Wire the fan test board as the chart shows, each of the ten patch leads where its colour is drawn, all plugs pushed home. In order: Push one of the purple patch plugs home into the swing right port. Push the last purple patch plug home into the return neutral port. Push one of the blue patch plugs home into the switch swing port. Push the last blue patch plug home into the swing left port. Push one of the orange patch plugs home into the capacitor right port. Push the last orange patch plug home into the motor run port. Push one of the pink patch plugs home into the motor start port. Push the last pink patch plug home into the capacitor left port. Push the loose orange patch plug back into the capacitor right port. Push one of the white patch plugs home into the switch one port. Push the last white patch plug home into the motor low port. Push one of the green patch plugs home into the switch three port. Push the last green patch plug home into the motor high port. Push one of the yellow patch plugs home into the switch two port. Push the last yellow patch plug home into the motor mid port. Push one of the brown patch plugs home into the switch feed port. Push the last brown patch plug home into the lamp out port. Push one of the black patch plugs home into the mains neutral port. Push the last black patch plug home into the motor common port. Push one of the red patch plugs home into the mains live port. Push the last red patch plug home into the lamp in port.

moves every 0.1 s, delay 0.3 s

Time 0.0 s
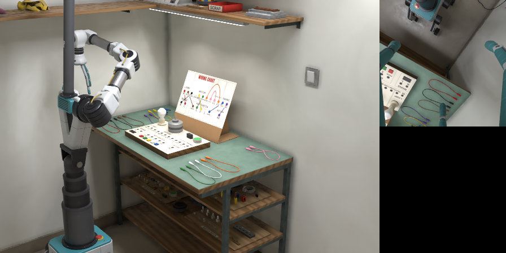C520 R342693946500600500436500577175t500404700i583548700m417548700e417644904

R499499499
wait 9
R501500501500502500500
R507503507500508500500
R518508518500518501500
R533515531500531502500
R549523543499544502500
R566530551499555502500e527512494
R580537553499563501500
R591541550499566500500
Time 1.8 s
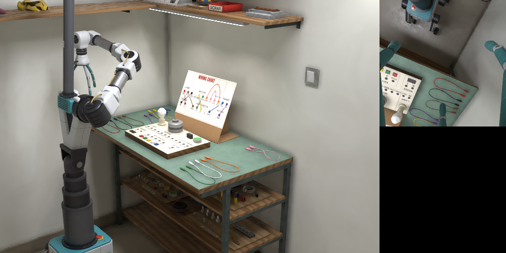C520 R347696951499600500451500587175t500404700i583548700m417548700e420645903

R597544543499566499500e533519490
R597544535500562498500e532518488
R589541525500555497500e527514488
R574534516500545497500
R553524509500532497500
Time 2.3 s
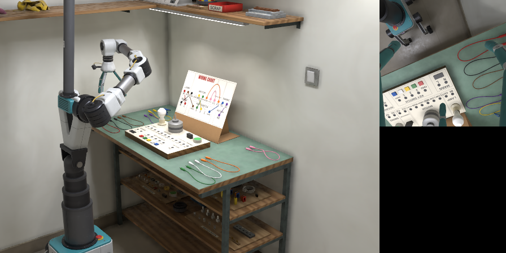C520 R381712973496600499538502593175t500404700i583548700m417548700e432653901

R530513504501518498500
hold
hold
R498500500500500499500
hold
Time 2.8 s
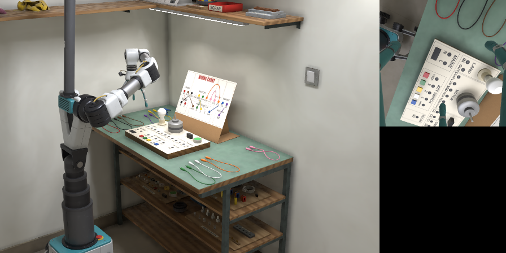C520 R411726981499600500585501552175t500404700i583548700m417548700e441658897

hold
R500499493t500505500i495497500m505497500
R502499484t500511500i491495500m509495500
R506498471t500512500i490494500m510494500
R508498460t500511500i491495500m509495500
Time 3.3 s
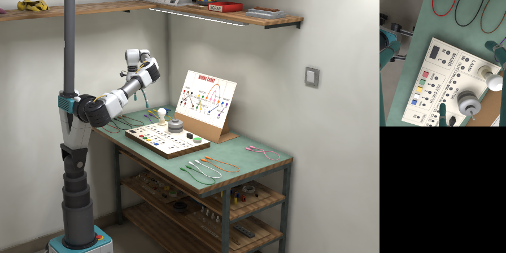C520 R412726981500600500586500551175t500404700i583548700m417548700e442658897

R510498454t500511500i490495500m510495500
R510499453t500511500i491495500m509495500
R508499460499500500500t500511500i491494500m509494500
R505499470t500511500i491494500m509494500
R502499484t500511500i490494500m509494500
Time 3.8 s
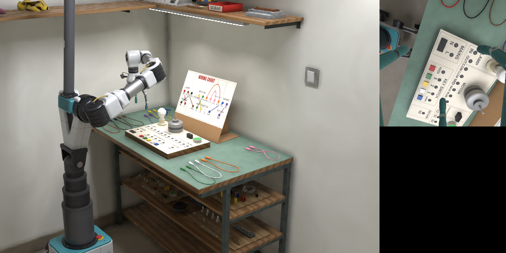C520 R415726969500600501586499551144t500422700i568539700m432539700e451655887

Rt500511500i490495500m510495500
R498500499t500511500i490495500m510495500
Rt500511500i490494500m510495500
Rt500512500i490494500m510494500
Rt500512500i490494500m510494500
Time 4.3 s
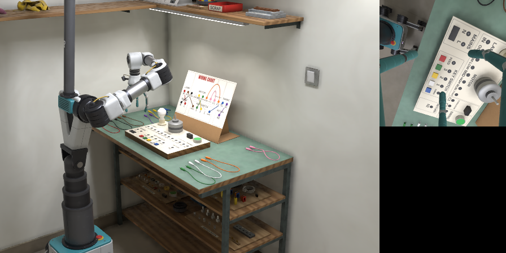C520 R418726957500600500586500551108t500441700i552530700m447530700e458654878

Rt500512500i490494500m510494500
R498499500t500512500i489494500m510494500
R497498500t500512500i489494500m511494500
Rt500513500i489494500m511494500
Rt500513500i489494500m511494500
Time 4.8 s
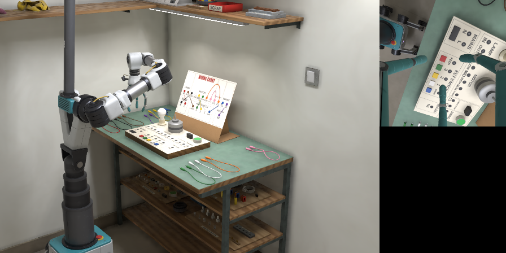C520 R418726957500600500586500551070t500460700i536521700m463521700e458654878

Rt500506500i489494500m511493500
Rt500505500i495497500m505497500
Rt500502499
Rt500507498i495496498m505497498 B503501504
Rt500501500i498499500m502499500 B511505514
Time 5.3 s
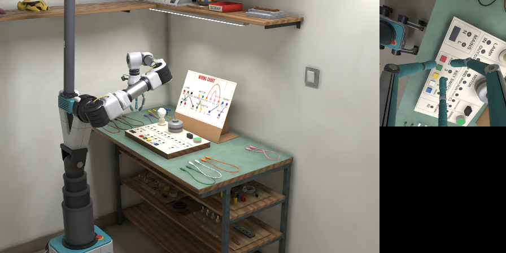C520 R417726957500600500586500551030t500480700i519511700m481511700e458654878

B522512529
B533519544
B543525557
B550530567
B554532573
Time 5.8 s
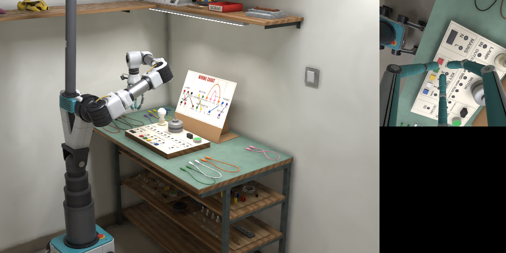C520 R416725963500600500584500554021t500484699i514509700m485509700e459654887

B556532575
B554531573
B550529567
B543524559
B535519547
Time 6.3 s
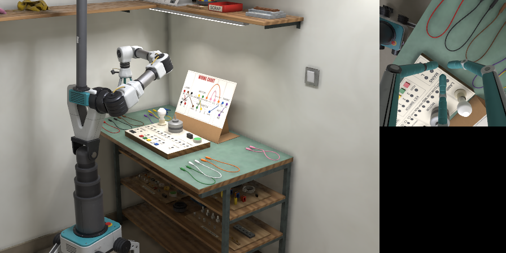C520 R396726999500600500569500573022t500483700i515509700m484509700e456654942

B524513533
B512507517
hold
hold
hold
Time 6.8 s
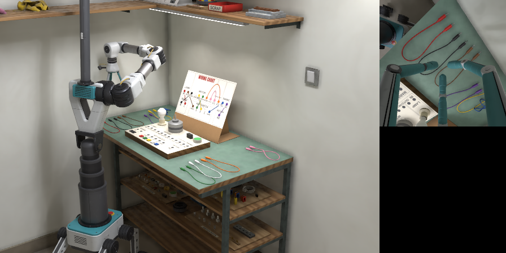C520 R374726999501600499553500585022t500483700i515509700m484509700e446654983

hold
hold
hold
R503500503
R509502508
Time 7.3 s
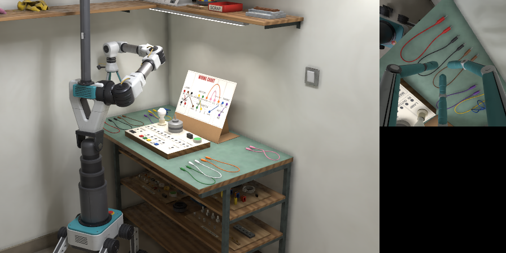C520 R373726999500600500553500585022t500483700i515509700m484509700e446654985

R520505515500502500500
R528507520500504500500
R539509528500507500500
R547511534500509500500
R554513539500511500500
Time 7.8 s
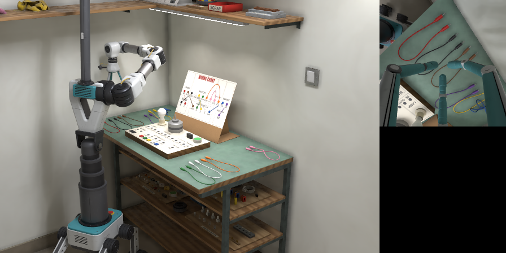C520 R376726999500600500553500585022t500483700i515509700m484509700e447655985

R557514541501513499500
R558514542501515499500
R557515541501516499500
R554519539501516500500
R550526536501515499500
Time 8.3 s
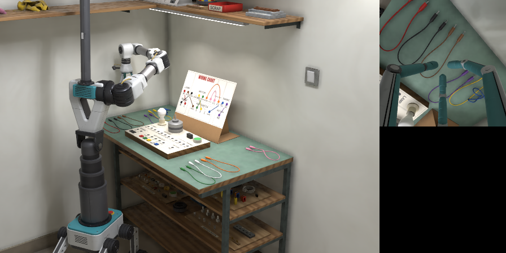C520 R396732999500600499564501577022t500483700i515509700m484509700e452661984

R544533532501514499500
R537538527501512499500
R528540520501510499500
R521537515501507499500
R513530510501504499500
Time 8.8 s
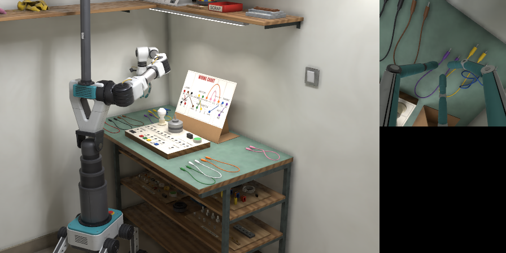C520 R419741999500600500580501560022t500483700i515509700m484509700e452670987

R507522506
R503512503500501500500
hold
hold
hold
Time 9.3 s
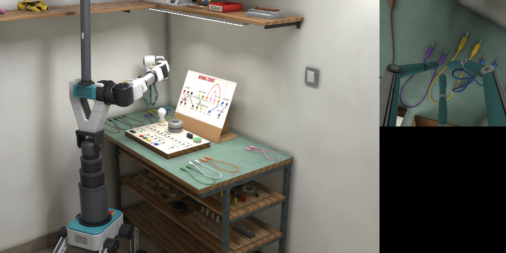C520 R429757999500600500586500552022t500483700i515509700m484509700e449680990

hold
hold
hold
R499498498
hold
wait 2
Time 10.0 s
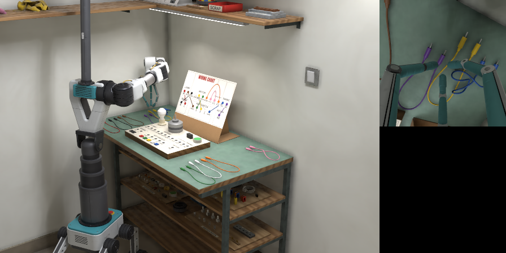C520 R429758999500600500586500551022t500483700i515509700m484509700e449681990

R499507499
R499516498501499500500
R499529497501498500500e502513501
R499536497501497500500
R499537497
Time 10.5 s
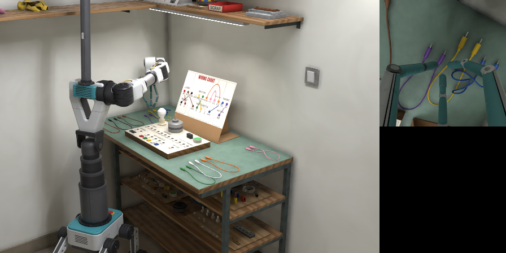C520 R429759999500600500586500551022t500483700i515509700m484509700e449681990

R499531498500498499500
R499521499
R499512499
hold
Ri501500500m501500500
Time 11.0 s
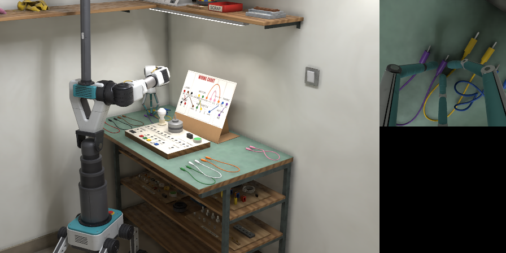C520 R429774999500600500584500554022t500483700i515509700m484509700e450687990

R499505499
Rt500499500
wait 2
R498503499
R498501499t500501501i499499501m502499501
R498500499t500504500i497498500m504498500
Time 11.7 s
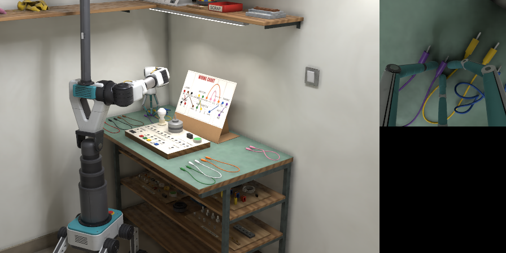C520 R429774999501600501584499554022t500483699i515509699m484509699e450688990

Rt500504500i496497500
Rt500505500i495497500m505497500
Rt500499500i500499500
Rt500503499i496497498m504498498
Rt500506498i492495497m508496497
R498501499i494496498m507496497
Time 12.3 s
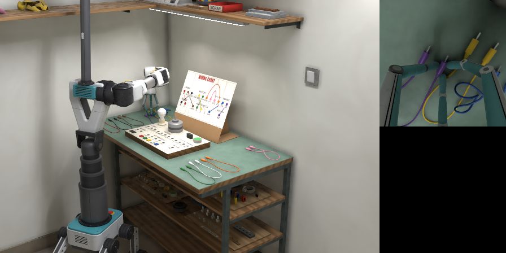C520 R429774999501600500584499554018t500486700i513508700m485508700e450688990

Rm505495498
Ri498496499
hold
hold
R499499499t500509497i493494497m508492496
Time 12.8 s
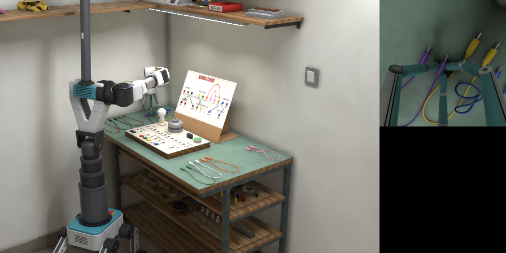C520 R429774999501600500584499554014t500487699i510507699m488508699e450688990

R499497499i493493497m509491496
R498493498t500510497i493493497
R497486496
R494478492
R491472487500502500500
R485467477500505501500i495492497m506492497
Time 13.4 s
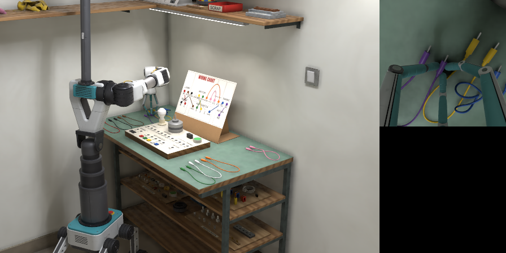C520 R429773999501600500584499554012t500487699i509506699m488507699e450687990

R481463468500510501500i492494496m507495497
R475461458500516501500
R470460450499522500500
R466461444499529500500
R465461441499533500500e518466477
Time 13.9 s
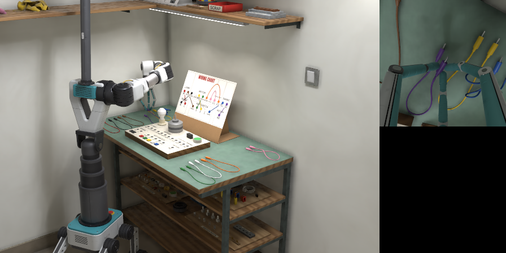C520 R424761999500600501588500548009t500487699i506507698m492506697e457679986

R465461440499536500500e514465477
R466462442499535501500
R468467448499532501500
R473472456499527501500
R480479467499520500500
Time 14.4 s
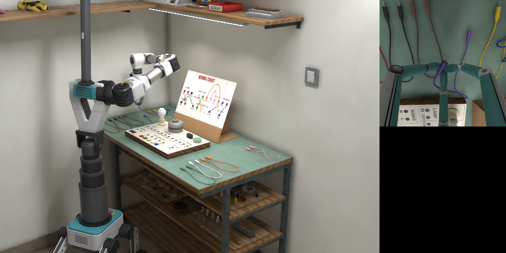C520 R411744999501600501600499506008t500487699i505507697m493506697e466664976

R486485477499514500500
R491491487499508500500
hold
hold
hold
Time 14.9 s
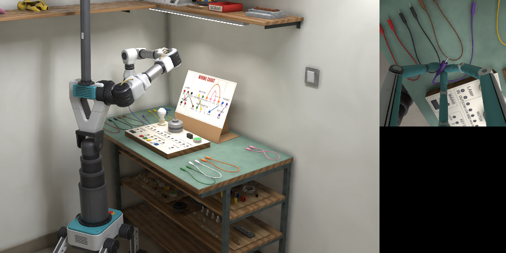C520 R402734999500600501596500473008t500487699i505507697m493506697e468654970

hold
hold
hold
R499500500
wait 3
B500500499
B497502491
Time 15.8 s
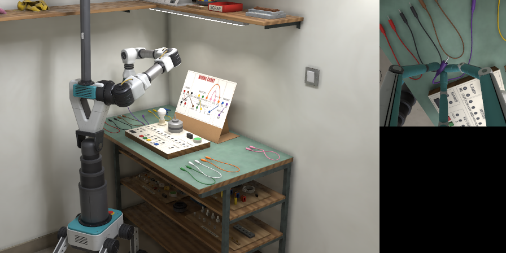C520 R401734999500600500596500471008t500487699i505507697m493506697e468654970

B491507475
B485513457
B481518443
B479521435
B477522432
B478520435
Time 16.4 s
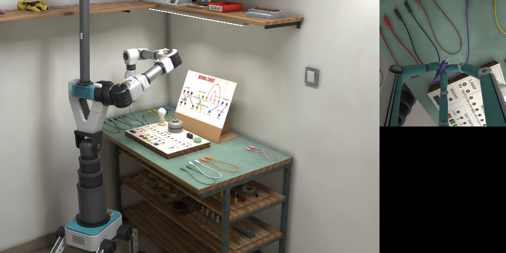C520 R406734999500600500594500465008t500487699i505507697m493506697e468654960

B481517444
B486512457
B492507474
hold
hold
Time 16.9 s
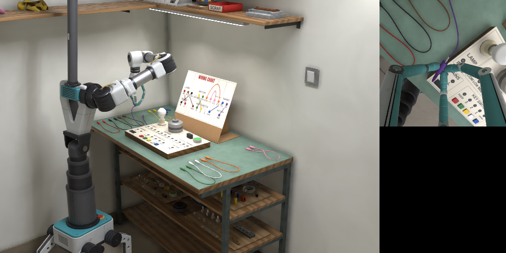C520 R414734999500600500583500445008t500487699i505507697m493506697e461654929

R499499500
hold
hold
hold
hold
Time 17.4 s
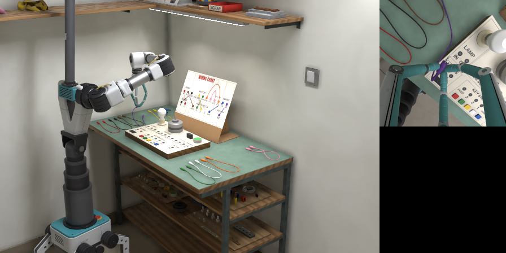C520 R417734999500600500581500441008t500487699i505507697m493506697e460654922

hold
hold
R498501496500504500500
R499503492501509499500
R499506486501518499500
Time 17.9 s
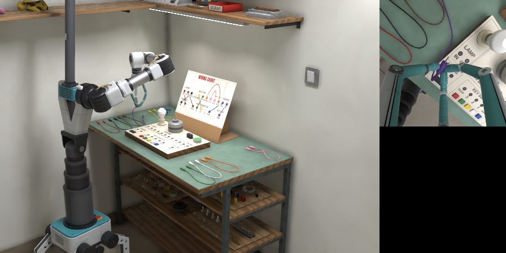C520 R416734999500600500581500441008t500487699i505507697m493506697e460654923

R499509481502527499500
R499512475502538499500
R499515470503547498500e506492477
R498517467504554498500e505489475
R498518466505558499500e504488474
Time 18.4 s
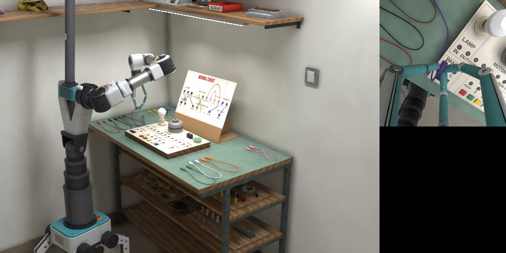C520 R416737995501600501565500424008t500487699i505507697m493506697e461653920

R498518466506560499500
R498518466506560500500
R498520466506557500500
R496521467506553501500
R494523466505546501500e502496485
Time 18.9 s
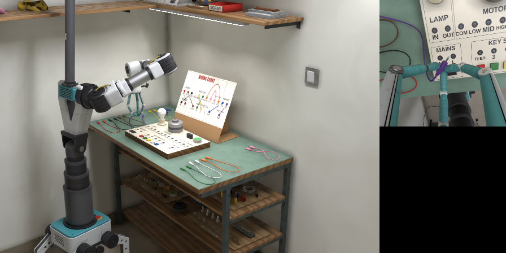C520 R417745981506600506490506401008t500487699i505507697m493506697e463649909

R492524465505537501500
R490523467503526500500
R489520470502516500500
R490515475501508500500
R492510481
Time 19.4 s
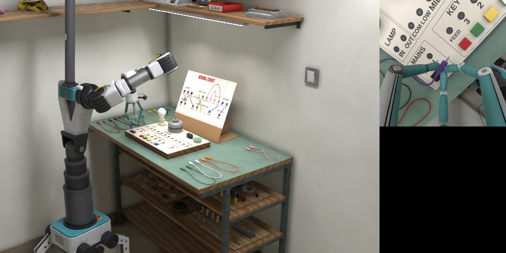C520 R415755967510599509428513432007t500487699i505507697m493506697e464646902

R495505488
hold
R498499499499500500500
hold
hold
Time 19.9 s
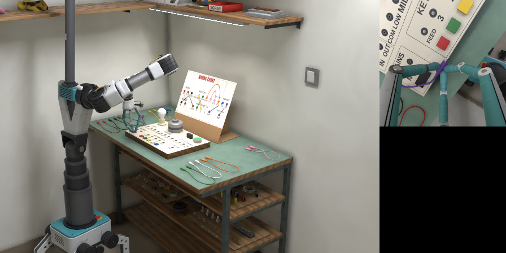C520 R413760958511599509422514440007t500487699i505507697m493506697e465647900

hold
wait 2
R499505500t500508497i497494498m504496498
R498510499500499499500t500506498i499496499m501497499
R498515499499499498500t500504499i501497500m500498500
R497514500497499497500i502497501m499498501
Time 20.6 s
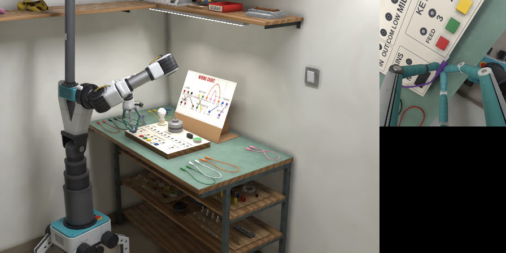C520 R413760958511599508422514439007t500487699i505507697m493506697e465647901

R496510503491501492500t500503499i503497501m498499501e486496541
R495506505485503487500i503498500e473489561
R494504507480504483500t500502499m497499500
R493504507477505480500i503498500
R493504507476505479500i502499501
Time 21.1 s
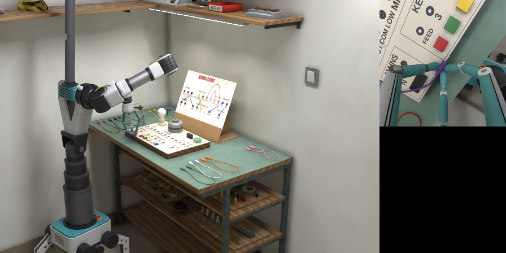C520 R413765957514599505422514438009t500487699i506507698m492507698e463649908

R494504507476505478500
R494505506476506479500t500502500
R495506506476506479500m500499500
R495507505475506479500i499499499
R496507505476506479500t500501500m501500500
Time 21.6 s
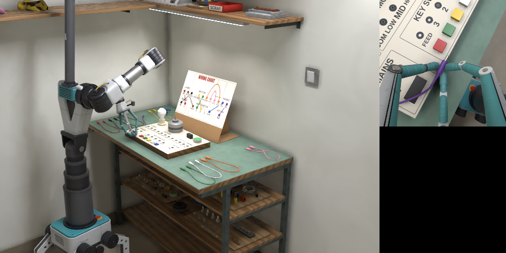C520 R412766958540587473423517439012t500486699i509507698m490507698e443648942

R496506504480505482500m499499501e464544536
R497505502485504486500i499499500e480542523
R498503501491503492500t500501500m499499500
Rt500502500m500499500
hold
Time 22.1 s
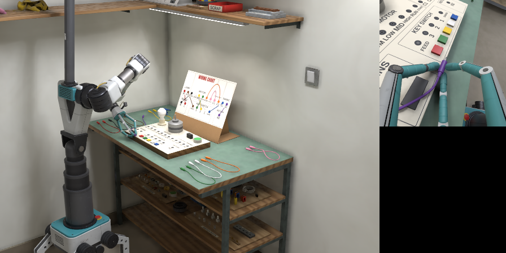C520 R412767959559556442423519439012t500486699i509507698m490507698e422663964

Ri499498500
Ri498498500m501499500
R499499499t500504499i495497499m503498499
R499497499t500509497i490494496m508495497
R499494498t500514495i484490493m515492494
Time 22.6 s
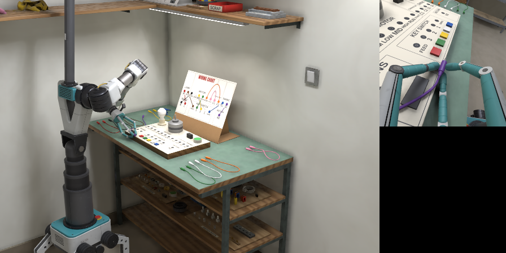C520 R412767959561547437423520440012t500487700i509507699m489507699e420670967

R501484497503500502500t500511496i488491494m510494496
R502473496506500504500i489490494
R506456493512500508500
R510444491516500511500m509495497
R516432487521500514500t500511496i489489494m510495496
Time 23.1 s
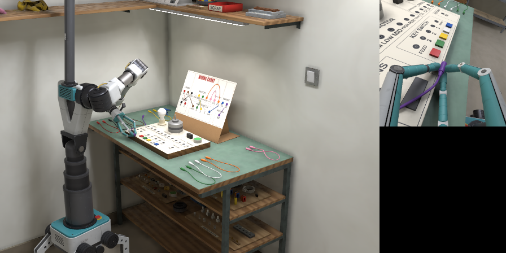C520 R412765958561548437423520440007t500489699i505508698m493505698e420669966

R522429483524500516500t500513495i487487493m512494495
R530435479526500517500t500515495i485486492m514493494
R538447474526501517500i484485491m514492494e558462373
R545463471524501516500t500515495e553485369
R549477469522501515500e547508368
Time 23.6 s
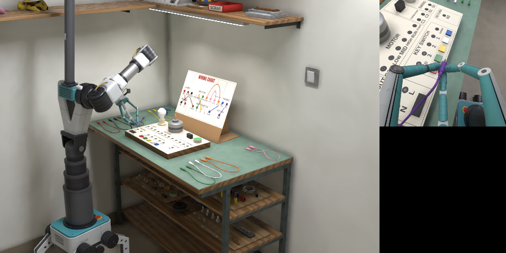C520 R417743956551572452419521445007t500489699i505508698m493505698e438643943

R551487469521501515500
R553493469520501514500
R554496468520501514500i485484490
R555497466520501513500
R557498465520501514500
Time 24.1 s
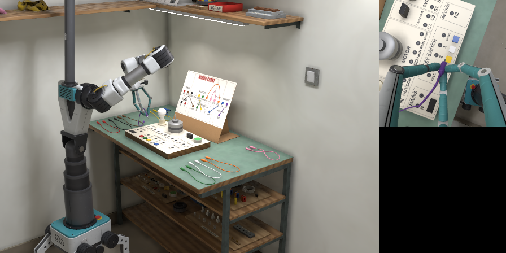C520 R435729946530594483414519453006t500489699i505508698m493505698e461637887

R560499463521501515500
R564500461522501516500
R568504458523501517500i485483491
R568511458522501515500
R563520462519500513500e470551466
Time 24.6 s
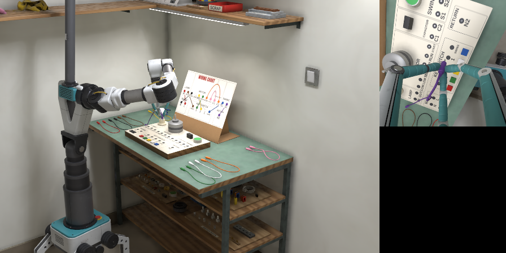C520 R458729933508599512410512458006t500489699i505507697m493505698e464669838

R552533469514500509500e478534477
R541542476510500506500e485521486
R528549483e489508489
R518546489t501516494i486482491m512493495e493505494
R509538494e496501496
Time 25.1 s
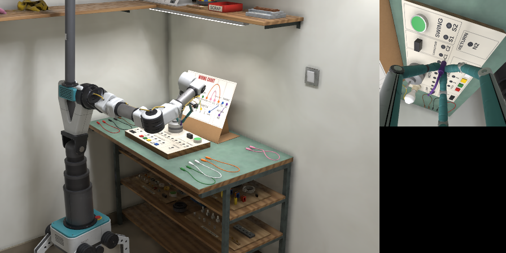C520 R485734919485590542408503461006t500489699i505507697m494505698e451696816

R503527498e498499498
R500515499e499496498
hold
hold
hold
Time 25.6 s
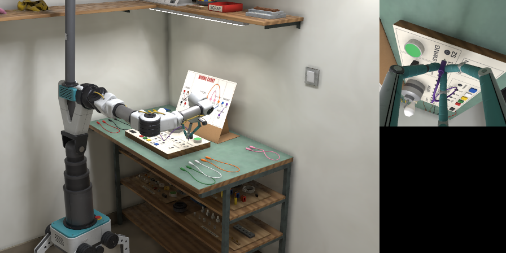C520 R493753914483587545408502462006t500489699i505507697m494505698e448698813

Rt501516494i485481490m511493495
R498499500
hold
R498500501499500500500
R497502503497500500500t501516494i486481491m510494496
R497505505494500499500
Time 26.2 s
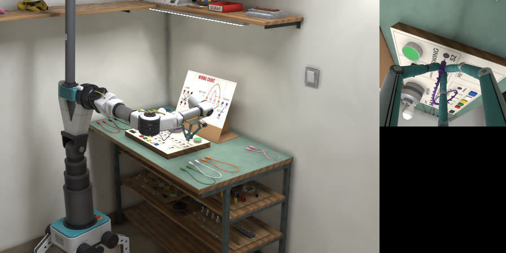C520 R494755914483588545408502462006t500488699i505507697m494505698e448697813

R496509508492500499500
R496509507492500498500
R495508506494500499500
R496507503
R497506502
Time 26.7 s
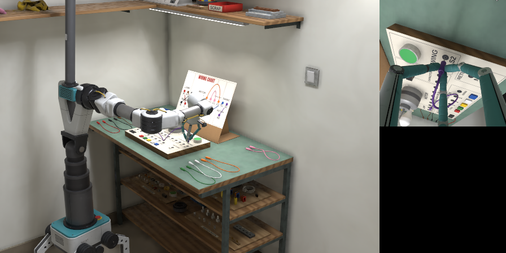C520 R493757915484591539408500462006t500488699i505507697m494505698e450695815

R498505501
Rt501516494i486481491m509494497
R499502500
hold
hold
